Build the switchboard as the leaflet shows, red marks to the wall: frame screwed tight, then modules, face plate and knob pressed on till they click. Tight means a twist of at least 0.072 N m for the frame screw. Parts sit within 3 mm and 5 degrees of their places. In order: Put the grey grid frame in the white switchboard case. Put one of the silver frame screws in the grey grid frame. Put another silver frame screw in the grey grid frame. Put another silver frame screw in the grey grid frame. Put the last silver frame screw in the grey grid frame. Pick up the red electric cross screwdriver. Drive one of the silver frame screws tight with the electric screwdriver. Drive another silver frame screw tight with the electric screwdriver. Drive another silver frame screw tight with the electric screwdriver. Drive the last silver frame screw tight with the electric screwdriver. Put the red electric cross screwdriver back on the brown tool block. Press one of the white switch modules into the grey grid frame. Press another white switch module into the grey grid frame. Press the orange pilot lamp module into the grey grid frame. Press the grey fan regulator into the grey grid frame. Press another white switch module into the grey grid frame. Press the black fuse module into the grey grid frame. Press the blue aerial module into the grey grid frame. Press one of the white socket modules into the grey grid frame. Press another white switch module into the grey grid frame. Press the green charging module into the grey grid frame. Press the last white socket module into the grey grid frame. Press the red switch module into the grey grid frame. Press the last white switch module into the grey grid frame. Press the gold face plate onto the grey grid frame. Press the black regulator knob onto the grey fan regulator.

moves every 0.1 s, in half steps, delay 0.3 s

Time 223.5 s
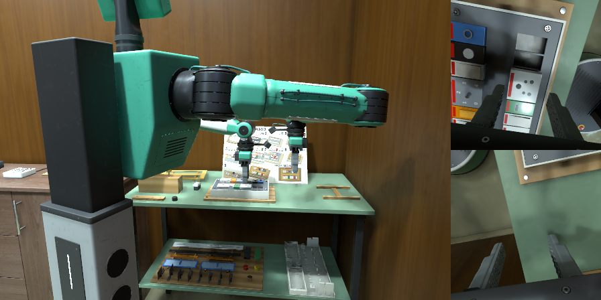C511 R565578540499600500515500599056e590513450 L518595558500600500485500401056e428524578

B501500498
hold
hold
hold
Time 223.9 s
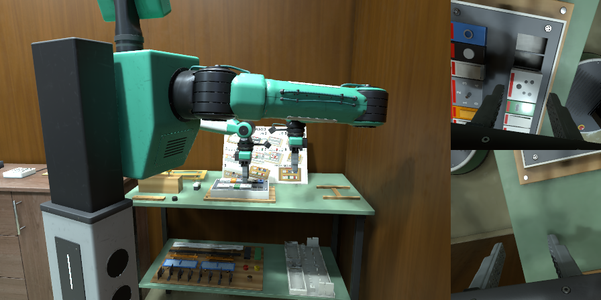C511 R565578539500600500515500599056e590513450 L518595558500600500485500401056e429524578

hold
hold
hold
L488498517
L474498537
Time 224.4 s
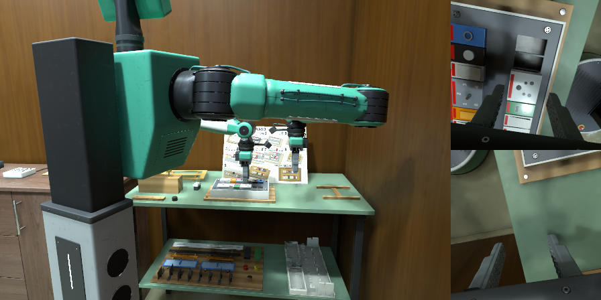C511 R565578539500600500515500599056e590513450 L518595558500600500485500401056e429524579

L458498564500498500500
L446498581
L437498596500498500500
L434498599e436488526
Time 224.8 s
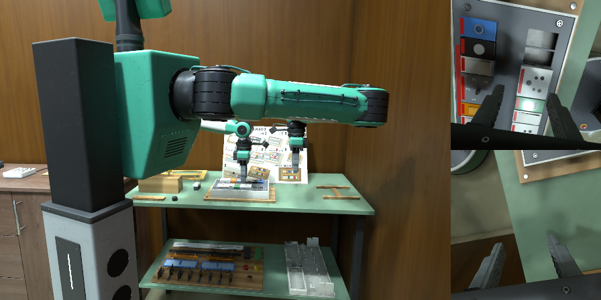C511 R566578539499600500515500599056e590513450 L514595565500600500485500401056e424524581

L429498596500498500500
L424498593500496500500
L417498589
L412498584500498500500
